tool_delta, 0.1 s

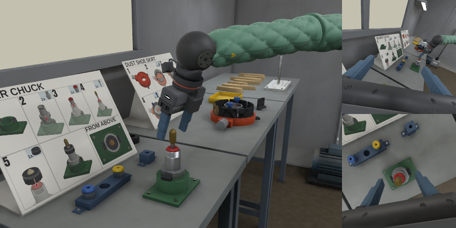R 5 265 752, -24 95 22, 67 -1 74, 72. L -316 75 272, 10 14 99, 99 -3 -10, 110. Base. Camera 429, 0 28 96, 100 0 0

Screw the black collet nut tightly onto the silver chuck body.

R532521495501495498500 L500500499 B500500500
